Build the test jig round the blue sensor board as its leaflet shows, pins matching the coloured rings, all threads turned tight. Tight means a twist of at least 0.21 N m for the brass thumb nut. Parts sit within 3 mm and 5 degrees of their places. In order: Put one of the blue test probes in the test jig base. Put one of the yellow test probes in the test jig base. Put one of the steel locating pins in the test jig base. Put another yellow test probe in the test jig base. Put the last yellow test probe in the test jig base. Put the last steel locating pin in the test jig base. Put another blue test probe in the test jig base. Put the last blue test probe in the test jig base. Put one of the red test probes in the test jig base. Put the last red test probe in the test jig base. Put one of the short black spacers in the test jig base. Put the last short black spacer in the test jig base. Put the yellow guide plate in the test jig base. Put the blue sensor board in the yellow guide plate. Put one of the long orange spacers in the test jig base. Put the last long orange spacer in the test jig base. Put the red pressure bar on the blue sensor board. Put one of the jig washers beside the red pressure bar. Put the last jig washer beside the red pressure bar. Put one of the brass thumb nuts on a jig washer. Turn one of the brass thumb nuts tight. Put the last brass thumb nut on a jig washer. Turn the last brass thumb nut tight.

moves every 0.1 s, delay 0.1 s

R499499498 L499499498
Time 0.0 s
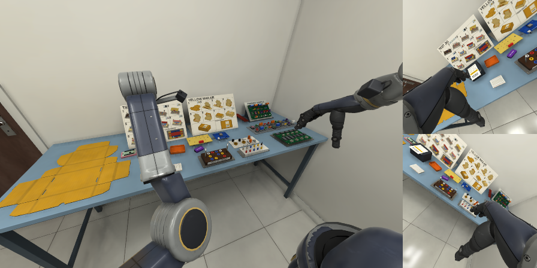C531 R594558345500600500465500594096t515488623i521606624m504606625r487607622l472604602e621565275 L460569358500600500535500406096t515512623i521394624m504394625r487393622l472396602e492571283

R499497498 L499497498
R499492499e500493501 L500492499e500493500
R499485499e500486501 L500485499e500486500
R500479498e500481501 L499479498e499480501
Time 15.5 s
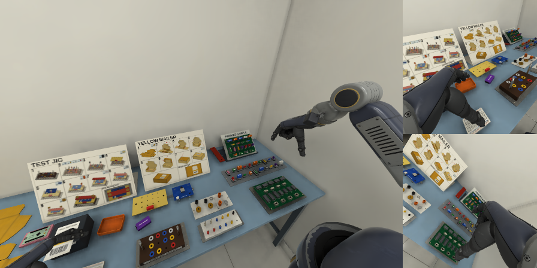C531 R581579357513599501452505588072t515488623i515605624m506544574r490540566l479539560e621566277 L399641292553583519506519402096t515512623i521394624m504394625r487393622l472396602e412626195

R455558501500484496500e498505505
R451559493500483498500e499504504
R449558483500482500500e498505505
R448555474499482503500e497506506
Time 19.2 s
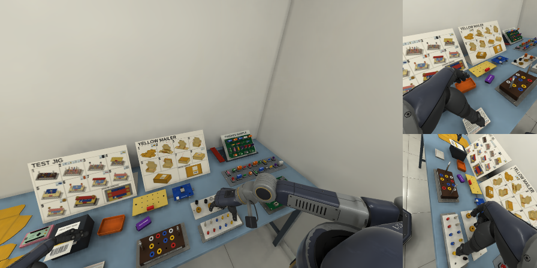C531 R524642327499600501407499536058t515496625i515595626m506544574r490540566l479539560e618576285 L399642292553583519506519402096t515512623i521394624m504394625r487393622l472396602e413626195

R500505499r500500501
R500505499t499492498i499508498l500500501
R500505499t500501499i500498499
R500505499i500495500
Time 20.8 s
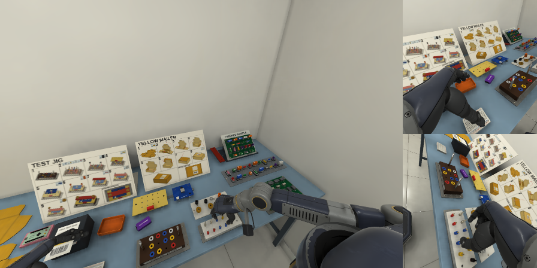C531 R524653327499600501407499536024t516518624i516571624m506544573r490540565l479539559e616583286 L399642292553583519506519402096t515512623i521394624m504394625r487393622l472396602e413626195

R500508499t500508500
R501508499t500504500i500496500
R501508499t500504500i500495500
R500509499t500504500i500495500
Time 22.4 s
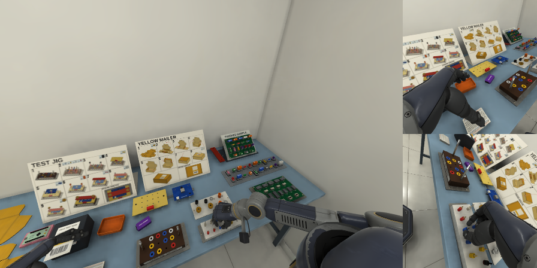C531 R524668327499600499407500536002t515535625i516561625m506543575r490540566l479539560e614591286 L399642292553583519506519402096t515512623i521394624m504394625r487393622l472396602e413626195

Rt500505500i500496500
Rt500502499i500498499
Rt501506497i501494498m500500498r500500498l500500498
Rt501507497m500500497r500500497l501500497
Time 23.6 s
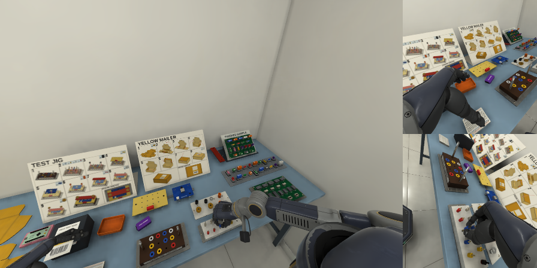C531 R524664327500600500407500536000t515538624i516558625m507544568r490540559l479540554e614589286 L399642292553583519506519402096t515512623i521394624m504394625r487393622l472396602e413626195

R482474493500501500500
R473478490499504499500m500501498r499501499
R468485488499508499500
R464490487500512500500
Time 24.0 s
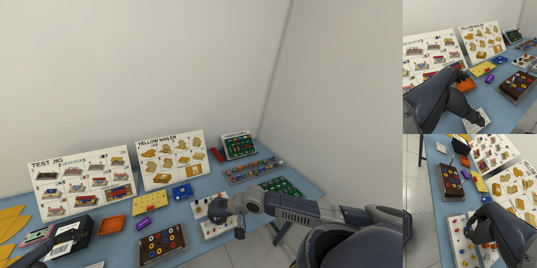C531 R516654324500600499408501538000t515538624i516558625m507544565r490541558l479541552e613589290 L399642292553583519506519402096t515512623i521394624m504394625r487393622l472396602e413626195

R461493486501516500500
R457494485501518500500
R453495484500518500500
R451498483500517500500
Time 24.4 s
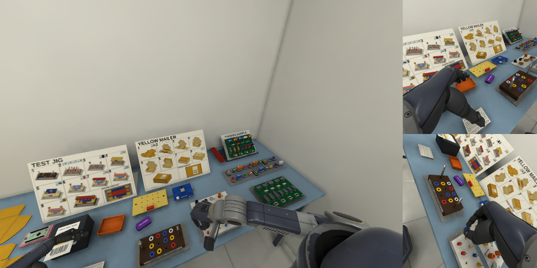C531 R499651318500600499418501558000t515538624i516558625m507545564r490541558l478541552e598609296 L399642292553583519506519402096t515512623i521394624m504394625r487393622l472396602e413626195

R451500483501516500500
R454499483501514500500
R458499484501513500500
R460502484500513500500
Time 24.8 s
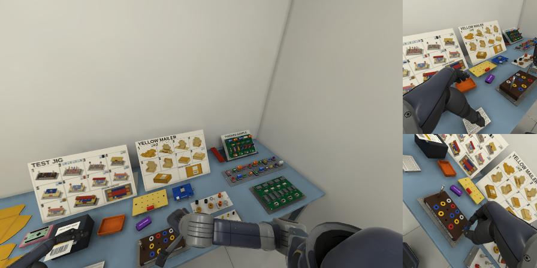C531 R478650311500600499435501576000t515538624i516558625m507545564r490541558l478541552e569626300 L399642292553583519506519402096t515512623i521394624m504394625r487393622l472396602e413626195

R459505484500515500500
R462510485501513500500
R469517487501508501500e466501495
R480520491e483503492
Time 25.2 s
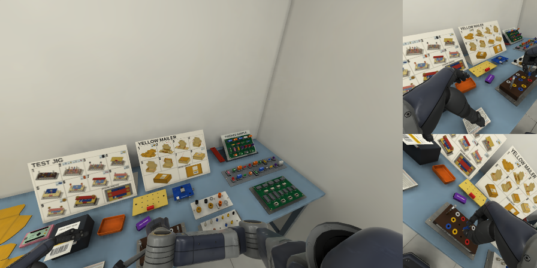C531 R460653305501600499453501588000t515538624i516558625m507545564r490541558l478541552e544629301 L399642292553583519506519402096t515512623i521394624m504394625r487393622l472396602e413626195

R492519495
R499514498500500501500
hold
R501501499
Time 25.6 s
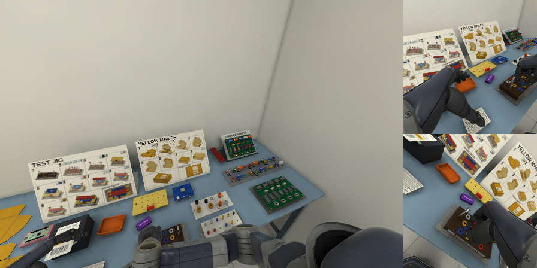C531 R454661303500600499455501590000t515538624i516558625m507545564r490541558l478541552e540630298 L399642292553583519506519402096t515512623i521394624m504394625r487393622l472396602e413626195

hold
hold
R500503500
R500506500
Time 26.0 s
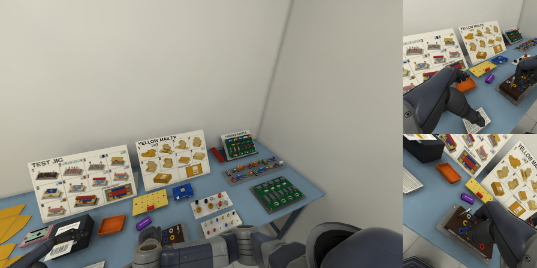C531 R454661302500600499455501590000t515538624i516558625m507545564r490541558l478541552e540630298 L399642292553583519506519402096t515512623i521394624m504394625r487393622l472396602e413626195

R501507500
R502507499
R502508499
R501508498
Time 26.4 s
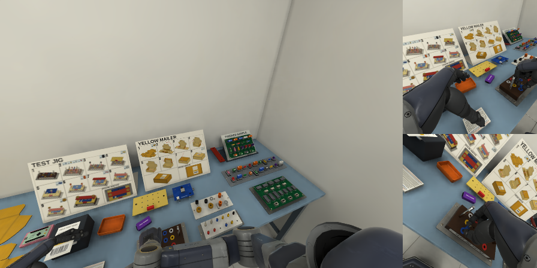C531 R454664303500600499455501589000t515538624i516558625m507545564r490541558l478541552e541631296 L399642292553583519506519402096t515512623i521394624m504394625r487393622l472396602e413626195

R501505498
hold
hold
Rt502505499i501495499r500501500
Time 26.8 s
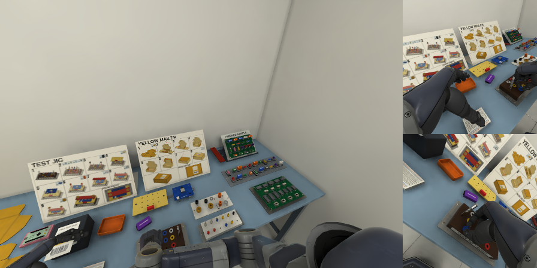C531 R454667302500600499455501590000t515538624i516558625m507545564r490541558l478541552e542632296 L399642292553583519506519402096t515512623i521394624m504394625r487393622l472396602e413626195

Rt500502500i500498500r500501500
R501500499t500499500i500501500r500499500
Rt500498500i500502500r500499500
R501500500t500497499i499503499
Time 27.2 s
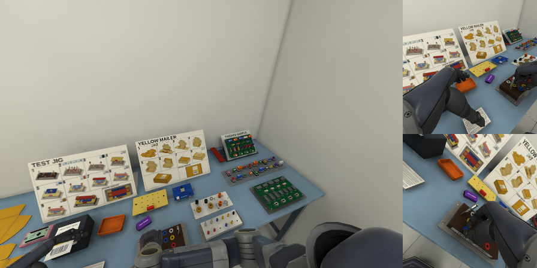C531 R454667302500600499455501589001t514536625i516559626m507545564r490541558l478541552e542632296 L399642292553583519506519402096t515512623i521394624m504394625r487393622l472396602e413626195

Rt500496500i499504500
Rt500495500m500500502r500500501l500500501
Rm500498504r500500502l501498503
Rm500499503r500501504l500499505
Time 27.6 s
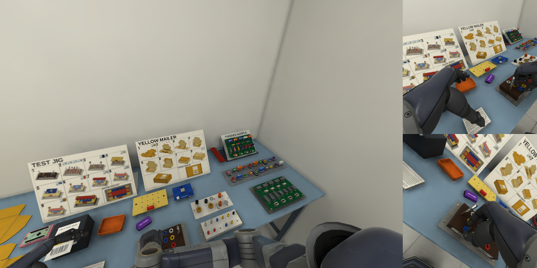C531 R454667302500600499455501589007t514532624i515563626m507545565r490541558l478540553e542632295 L399642292553583519506519402096t515512623i521394624m504394625r487393622l472396602e413626195

Rt501499500m500498505r500500504
R501498499m500498504r500500504l500500503
R502491499m500499504r500500502
R503483500t500499500r500500502l501500502
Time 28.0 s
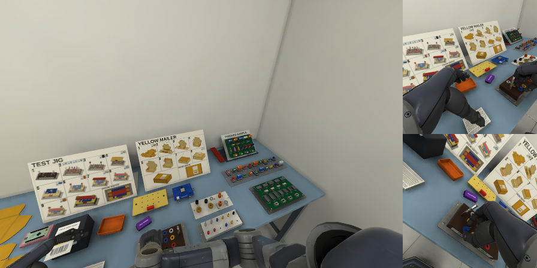C531 R454666302500600499455501589007t515530624i515564626m507542571r490541563l478539558e542632296 L399642292553583519506519402096t515512623i521394624m504394625r487393622l472396602e413626195

R507475501r500500502e498494509
R514470502m499501502
R526471505500499500500r500499501
R536476508500496499500r500499501
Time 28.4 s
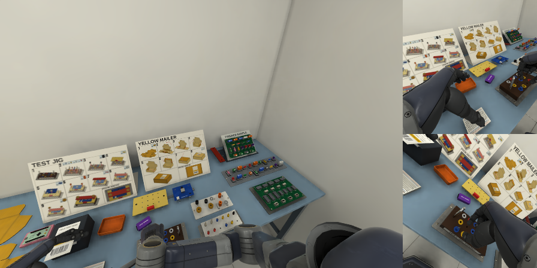C531 R458655303500600499455500589008t515530624i515564626m506542573r490541565l479539559e542630298 L399642292553583519506519402096t515512623i521394624m504394625r487393622l472396602e413626195

R540483509500492499500m500501501e536511479
R540489509500489500500e538517459
R537492510500488500500e534514457
R534494511501489500500e534501480
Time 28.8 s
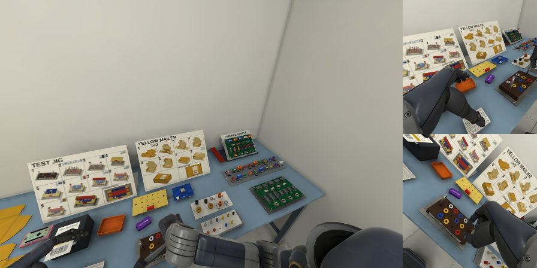C531 R475648307500600499444501583009t515530624i515564626m506543574r490540566l479539559e556635288 L399642292553583519506519402096t515512623i521394624m504394625r487393622l472396602e413626195

R532496512501491500500e542487506
R537498515500491499500e551478513
R544499518500490499500i500501500e558473504
R547500520500489500500
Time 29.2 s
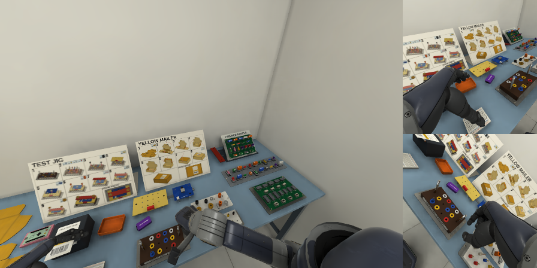C531 R490647314500600500431500573009t515530624i515564626m506543574r490540566l479539559e575631286 L399642292553583519506519402096t515512623i521394624m504394625r487393622l472396602e413626195

R546501521499488500500
R544503524499487500500
R543505526500486500500t500499500
R540507526500487500500
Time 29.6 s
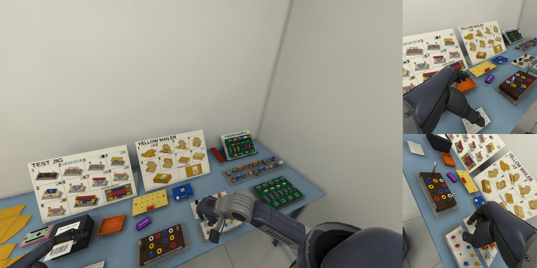C531 R509648324500600500419500558009t515530624i515564626m506543574r490540566l479539559e599616282 L399642292553583519506519402096t515512623i521394624m504394625r487393622l472396602e413626196

R537510525500489500500
R532516523500492500500
R526522518
R517523511
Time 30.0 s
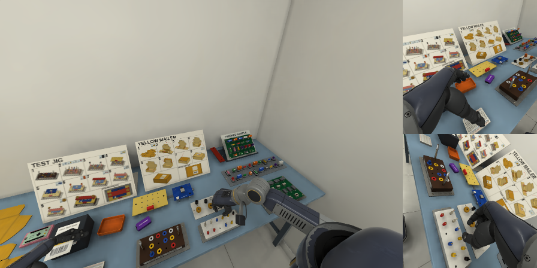C531 R525654335500600500411501546010t515529624i515565626m506543574r490540566l479539559e609605278 L399642292553583519506519402096t515512623i521394624m504394625r487393622l472396602e413626195

R507519504
R501512500
R500505499
hold
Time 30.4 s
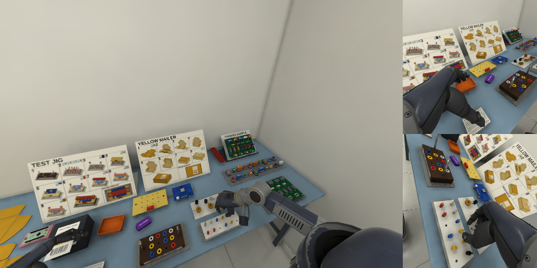C531 R528661337500600500411501546010t515529624i515565626m506543574r490540566l479539559e609606276 L399642292553583519506519402096t515512623i521394624m504394625r487393622l472396602e413626195

hold
R500501499
R500508499
R500516499t500504500i500495500
R500518500t500505500i500494500
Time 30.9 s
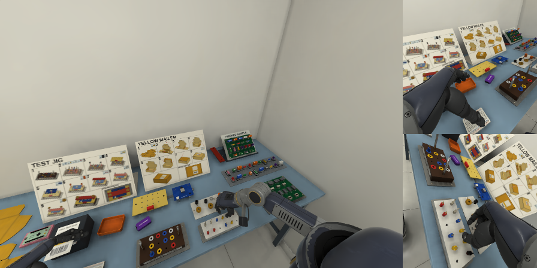C531 R528663337501600500411501546010t515529624i515565626m506543574r490540566l479539559e609607275 L399642292553583519506519402096t515512623i521394624m504394625r487393622l472396602e413626195

R500515500501500500500i501494500
R500508499t500504500i501494500
R501502499t500504500i501494500
Rt500504500i501494500
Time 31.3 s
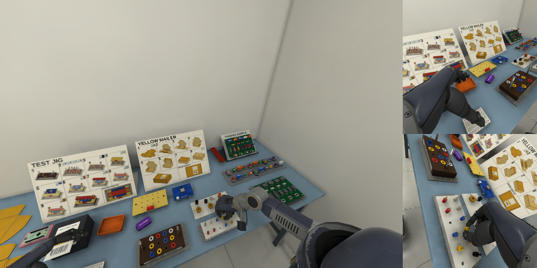C531 R528669337501600500411500546002t515534624i516558626m506543574r490540566l479539559e607610274 L399642292553583519506519402096t515512623i521394624m504394625r487393622l472396602e413626195

Rt500502499i500496498
Rt501506498i501492497m500500498r500500498l500500498
Rt501508497m500500497r500500497
Rt501509498i501492498m500500497r500500497l501500497
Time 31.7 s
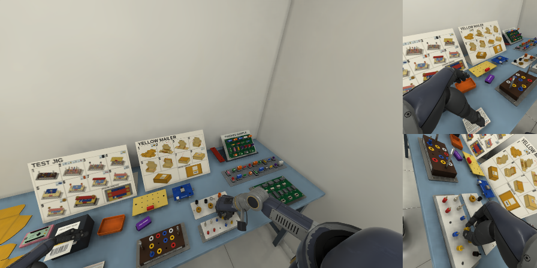C531 R528669337501600500411500546000t515534624i516555626m506544574r490540566l479539559e607610274 L399642292553583519506519402096t515512623i521394624m504394625r487393622l472396602e413626195

Rm500500497r500500497
R500498499m500500497r500500497l501500498
R500493499i502491497m500500497r500500497l500500498
R501487499
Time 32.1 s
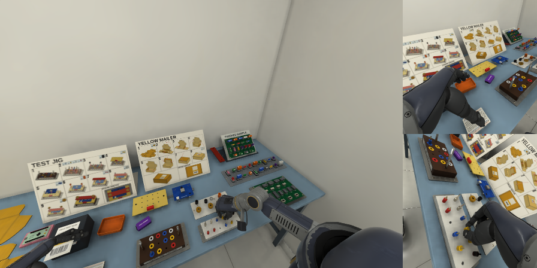C531 R528669337501600500411500546000t515535625i516555626m506544570r490540562l479539556e607610274 L399642292553583519506519402096t515512623i521394624m504394625r487393622l472396602e413626195

R501483499m500500497r500501498l500501498
R499481499
R495475498
R489468496m500501498r500501498l500501499
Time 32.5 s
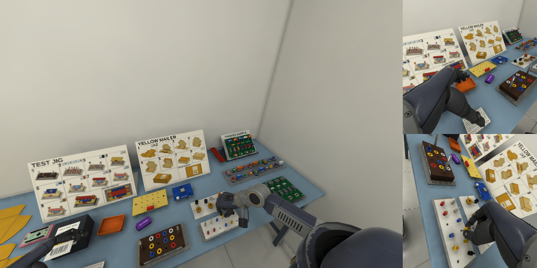C531 R528662337501600500411500546000t515535625i517555626m506544566r490541559l479540553e609607275 L399642292553583519506519402096t515512623i521394624m504394625r487393622l472396602e413626195

R478466491
R467469487
R459476484
R454483483500500501500e478507535
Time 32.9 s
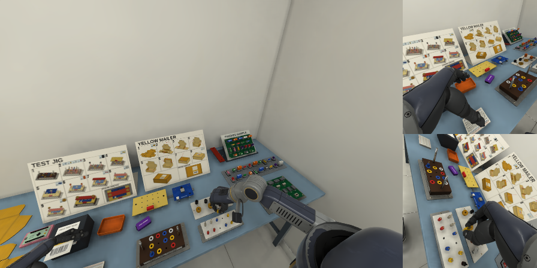C531 R518648334501600500411500546000t515535625i517555626m506545564r490541558l478541552e607606283 L399642292553583519506519402096t515512623i521394624m504394625r487393622l472396602e413626195

R453489482e472509536
R452493481e466512535
R452496481e460513533
R452499481e456512530
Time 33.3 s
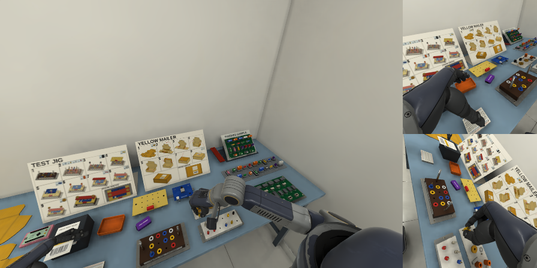C531 R497643326500600500411500546000t515535625i517555626m506545564r490541558l478541552e595610298 L399642292553583519506519402096t515512623i521394624m504394625r487393622l472396602e413626195

R452500482e453510527
R452500482e451507525
R452501481e450505521
R452503481e450503516
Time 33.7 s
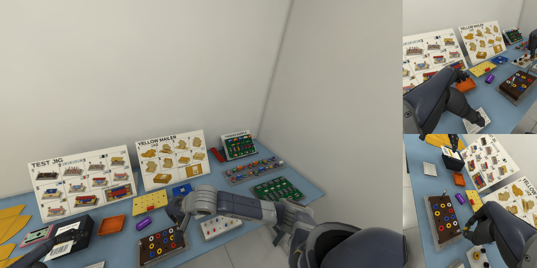C531 R476643318500600500411500546000t515535625i517555626m506545564r490541558l478541552e574614311 L399642292553583519506519402096t515512623i521394624m504394625r487393622l472396602e413626195

R455512482e455504509
R460521484500500501500e463507502
R472530488e477510495
R484535492t502508497i500492497r499501500e491511490
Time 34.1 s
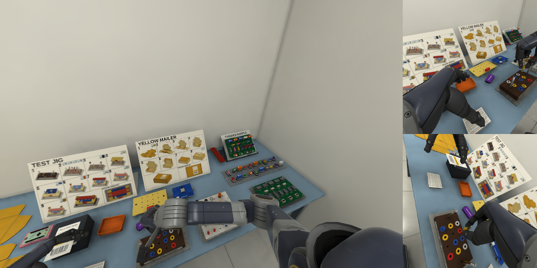C531 R456648311500600500411500546000t515535625i517555626m506545564r490541558l478541552e554616315 L399642292553583519506519402096t515512623i521394624m504394625r487393622l472396602e413626195

R494530496
R500520499
R502510500
hold
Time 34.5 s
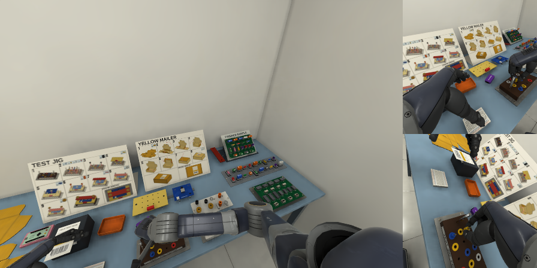C531 R451661309500600500411500546000t516535624i516555626m506545564r490542558l478541552e552620311 L399642292553583519506519402096t515512623i521394624m504394625r487393622l472396602e413626195

R501500499
hold
hold
R501502499
R501505499
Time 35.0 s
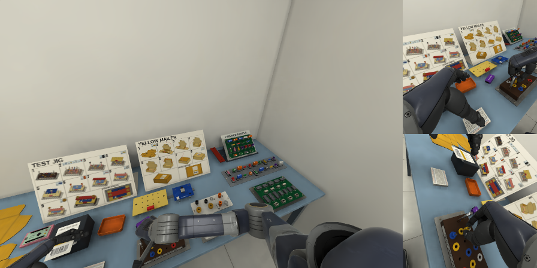C531 R451662309500600500411500546000t516535624i516555626m506545564r490542558l478541552e552621311 L399642292553583519506519402096t515512623i521394624m504394625r487393622l472396602e413626195

R501507500
R501507500
R501507499
R501507499
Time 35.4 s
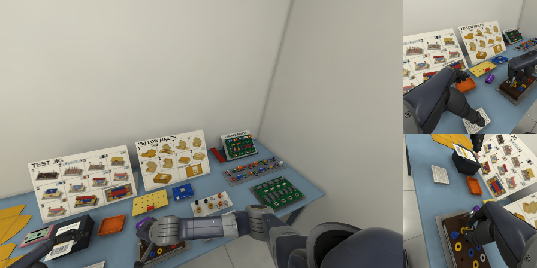C531 R451665309500600500411500546000t516535624i516555626m506545564r490542558l478541552e553622310 L399642292553583519506519402096t515512623i521394624m504394625r487393622l472396602e413626195

R502505499
hold
hold
hold
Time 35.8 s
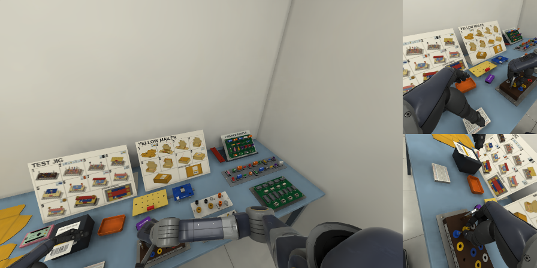C531 R451667309500600500411500546000t516535624i516555626m506545564r490542558l478541552e553623309 L399642292553583519506519402096t515512623i521394624m504394625r487393622l472396602e413626195

Rt500504499i500496499
Rt501500500i500499500
Rt500498500i500501500
R501500500t500497500i500502500
Rt500496500i500504500
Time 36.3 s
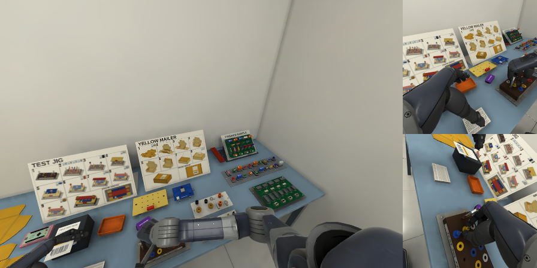C531 R451667309500600500411500546002t516534624i516556626m506545564r490542558l478541552e553623309 L399642292553583519506519402096t515512623i521394624m504394625r487393622l472396602e413626195

Rt500495500i499509499m500500502r500500502l500500502
Rt500497500i499507499m500499505r500500503
Rt499500500m500500504r500500504l501497503
Ri500501500m500499506r500501503l501498503
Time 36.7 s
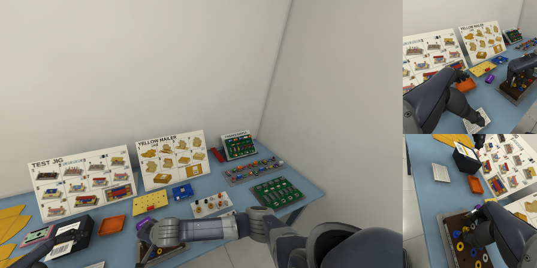C531 R451667309500600500411500546010t515529624i515563625m506544567r490542559l478541554e553623309 L399642292553583519506519402096t515512623i521394624m504394625r487393622l472396602e413626195

Rt500501500m500500505r500500502l500500503
R501495499m500499504r500500502l500500503
R501486499m500500502
R503477500r500500502
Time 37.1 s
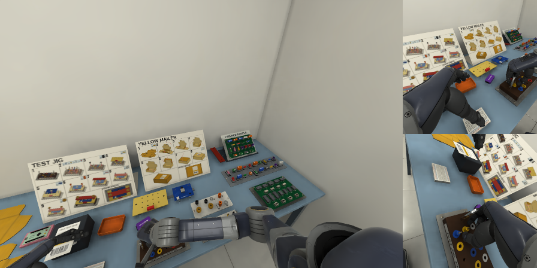C531 R451667309500600500411500546009t515530624i516565625m506543573r490542563l478540558e553622309 L399642292553583519506519402096t515512623i521394624m504394625r487393622l472396602e413626195

R506471501m500500501r500499501l501500501e500489512
R515468505r500499501
R528470509
R538476513r500499501
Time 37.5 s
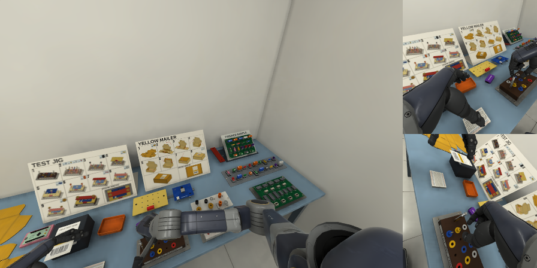C531 R454655310500600500411499546009t515530624i516564625m506543574r490541565l479539559e554618313 L399642292553583519506519402096t515512623i521394624m504394625r487393622l472396602e413626195

R544484515e542493495
R547491516e546492490
R547496516e547492485
R547499516t500499500
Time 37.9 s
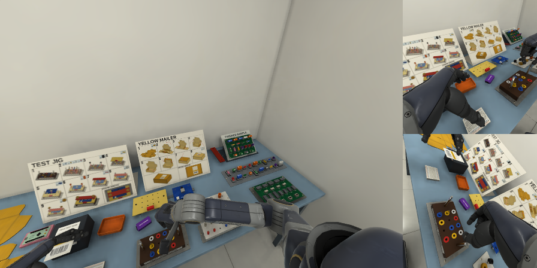C531 R472647317499600500411499546009t515530624i516564625m506543574r490541566l479539559e572616310 L399642292553583519506519402096t515512623i521394624m504394625r487393622l472396602e413626195

R547501516499499499500
R547505516
R546511516
R540517514
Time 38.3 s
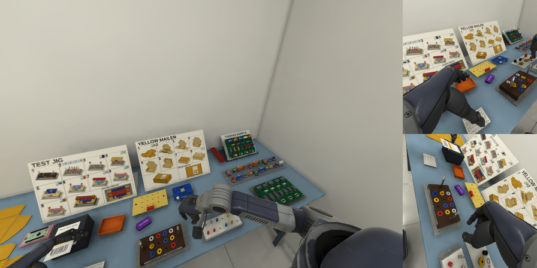C531 R493648324500600500411500545010t515529624i516564625m506543574r490541566l479539559e592611300 L399642292553583519506519402096t515512623i521394624m504394625r487393622l472396602e413626195

R531524510e521492477
R519525506e512497485
R509521503e503502491
R502514500e500503496
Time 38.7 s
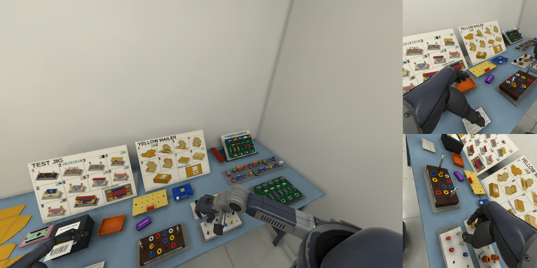C531 R506657329500600500411500545010t515529624i516564625m506543574r490541566l479539559e602608289 L398642292553583519506519402096t515512623i521394624m504394625r487393622l472396602e413626195

hold
hold
R501499499
hold
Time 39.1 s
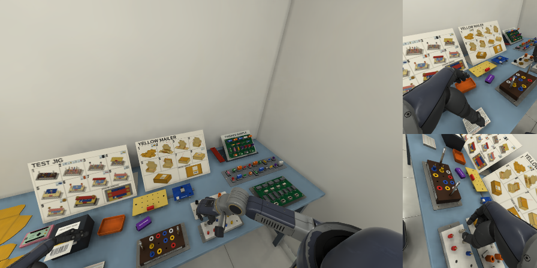C531 R507661329500600499411500545010t515529624i516564625m506543574r490541566l479539559e602609288 L399642292553583519506519402096t515512623i521394624m504394625r487393622l472396602e413626195

R501504500
R500513500
R500518499501501500500t500505500i500495500
R501517499
